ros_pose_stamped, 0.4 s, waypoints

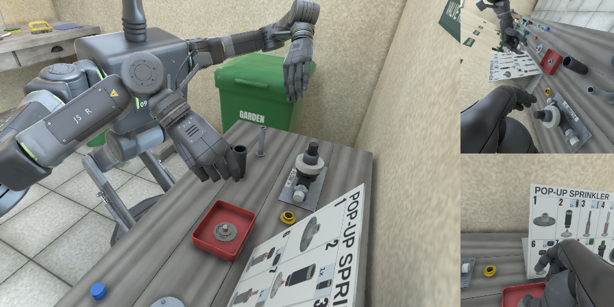R 515 -135 191, 11 41 -90, 97 -26 0, 24, tips 15 20 124, 16 74 125, 7 44 74, -10 40 66, -22 39 59. L 463 243 228, 37 2 -93, -13 99 -4, 96, tips 15 13 123, 21 -106 124, 4 -106 126, -13 -107 122, -28 -104 102. Base. Camera 769 -434 511, -52 63 -58, 76 65 2
right_pose: {position: {x: 0.5147, y: -0.1346, z: 0.1909}, orientation: {x: -0.774, y: -0.595, z: -0.174, w: 0.132}}
right_gripper: {position: 0.0244}
right_thumb: {thumb_x: 0.0153, thumb_y: 0.0196, thumb_z: 0.1242}
right_index: {index_x: 0.0155, index_y: 0.0740, index_z: 0.1254}
right_middle: {middle_x: 0.0066, middle_y: 0.0440, middle_z: 0.0740}
right_ring: {ring_x: -0.0099, ring_y: 0.0402, ring_z: 0.0658}
right_little: {little_x: -0.0216, little_y: 0.0387, little_z: 0.0594}
left_pose: {position: {x: 0.4629, y: 0.2429, z: 0.2278}, orientation: {x: -0.069, y: 0.980, z: -0.005, w: 0.188}}
left_gripper: {position: 0.0960}
left_thumb: {thumb_x: 0.0152, thumb_y: 0.0128, thumb_z: 0.1228}
left_index: {index_x: 0.0209, index_y: -0.1058, index_z: 0.1242}
left_middle: {middle_x: 0.0043, middle_y: -0.1064, middle_z: 0.1257}
left_ring: {ring_x: -0.0127, ring_y: -0.1071, ring_z: 0.1215}
left_little: {little_x: -0.0276, little_y: -0.1042, little_z: 0.1021}
base: {forward: 0.0000, left: 0.0000, turn_left: 0.000}

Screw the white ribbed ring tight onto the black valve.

right_pose: {position: {x: 0.5148, y: -0.1346, z: 0.1909}, orientation: {x: -0.774, y: -0.595, z: -0.174, w: 0.132}}
right_gripper: {position: 0.0242}
right_thumb: {thumb_x: 0.0154, thumb_y: 0.0196, thumb_z: 0.1242}
right_index: {index_x: 0.0156, index_y: 0.0733, index_z: 0.1254}
right_middle: {middle_x: 0.0066, middle_y: 0.0440, middle_z: 0.0741}
right_ring: {ring_x: -0.0100, ring_y: 0.0402, ring_z: 0.0657}
right_little: {little_x: -0.0211, little_y: 0.0392, little_z: 0.0591}
left_pose: {position: {x: 0.4604, y: 0.2456, z: 0.2288}, orientation: {x: -0.075, y: 0.979, z: -0.004, w: 0.190}}
left_thumb: {thumb_x: 0.0152, thumb_y: 0.0129, thumb_z: 0.1232}
left_index: {index_x: 0.0210, index_y: -0.1059, index_z: 0.1243}
left_middle: {middle_x: 0.0044, middle_y: -0.1066, middle_z: 0.1256}
left_ring: {ring_x: -0.0126, ring_y: -0.1065, ring_z: 0.1215}
left_little: {little_x: -0.0275, little_y: -0.1043, little_z: 0.1021}
